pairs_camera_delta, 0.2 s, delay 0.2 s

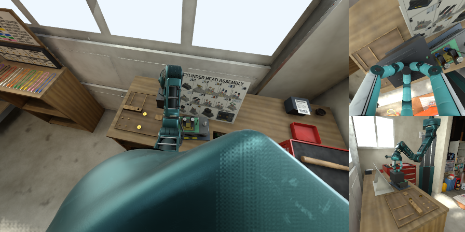R -34 -136 768, -1 42 91, 37 85 -38, 18, tips 0 -18 153, 14 8 152, -15 9 152. Base. Head -39 61. Camera 1710, 0 -48 -88

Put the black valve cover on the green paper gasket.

position x=+88 y=+49 z=-63 rotation rx=-0.5 ry=-1.4 rz=-2.4 grip=-15 thumb thumb_x=+0 thumb_y=+14 thumb_z=-6 index index_x=-15 index_y=-9 index_z=-8 middle middle_x=+16 middle_y=-10 middle_z=-9 | base forward=+0 left=+0 turn_left=+0.0
